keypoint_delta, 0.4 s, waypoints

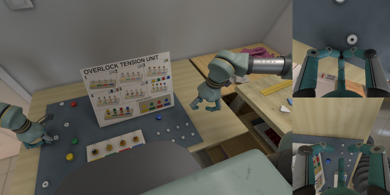R 254 521 359, 0 100 0, -11 0 -99, 36, tips 0 -26 132, 23 13 133, -23 13 133. L -483 645 243, 0 100 0, 98 0 -20, 9, tips 0 13 132, 11 -6 132, -11 -6 132. Base. Head -18 51. Camera 657, 0 78 62, 100 0 0

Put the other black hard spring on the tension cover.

R500500500500500500501500500t500500500i500499500m500500500 L499496500493501502511501498t500496498i494504496m506504496 B500500500
